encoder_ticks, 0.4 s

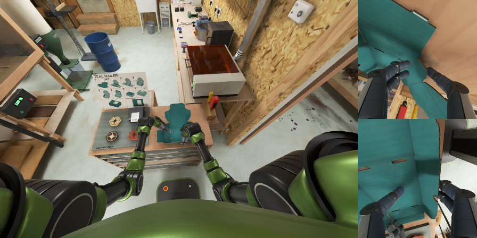R joints -17 -6 101 0 -61 -152, 448 -63 906, -12 27 -95, -99 7 15, 55, tips 0 -36 145, 12 36 146, -12 36 147. L joints -7 6 84 14 -51 -143, 563 60 910, 1 -61 -80, 92 32 -22, 32, tips 0 26 145, 12 -23 146, -12 -24 146. Torso joints 770. Base. Camera 96 -6 1761, 53 -5 -85, -9 -100 0
1852,1979,3199,2048,1357,314,55,0,-36,145,12,36,146,-12,36,147,1974,2116,2998,2210,1472,420,32,0,26,145,12,-23,146,-12,-24,146,770,0,0,2048

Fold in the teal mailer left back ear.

1854,1990,3171,2055,1353,309,74,0,-55,146,12,36,146,-12,36,147,1980,2113,3011,2162,1470,397,29,0,23,146,12,-22,147,-12,-23,146,769,0,0,2048
